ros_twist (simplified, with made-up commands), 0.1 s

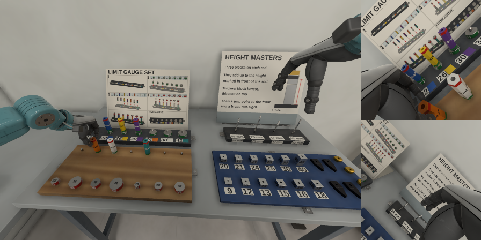R 480 -291 303, 0 0 -100, 100 0 0, 96, tips 15 -12 123, 21 106 124, 4 106 125. L 600 320 68, 0 0 -100, -99 10 0, 17, tips 15 -25 124, 15 -70 125, 6 -43 74. Base. Camera 174 -4 463, 81 -4 -59, -5 -100 0

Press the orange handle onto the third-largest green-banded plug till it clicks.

right_twist: {linear: {x: 0.000, y: 0.000, z: 0.000}, angular: {x: 0.00, y: 0.00, z: 0.00}}
right_gripper: {position: 0.096}
right_thumb: {thumb_x: 0.000, thumb_y: 0.000, thumb_z: 0.000}
right_index: {index_x: 0.000, index_y: 0.000, index_z: 0.000}
right_middle: {middle_x: 0.000, middle_y: 0.000, middle_z: 0.000}
left_twist: {linear: {x: -0.001, y: 0.000, z: -0.021}, angular: {x: 0.00, y: 0.00, z: 0.00}}
left_gripper: {position: 0.011}
left_thumb: {thumb_x: 0.001, thumb_y: -0.019, thumb_z: 0.000}
left_index: {index_x: 0.000, index_y: 0.000, index_z: 0.000}
left_middle: {middle_x: 0.000, middle_y: 0.000, middle_z: 0.000}
cmd_vel: {linear: {x: 0.000, y: 0.000}, angular: {z: 0.00}}
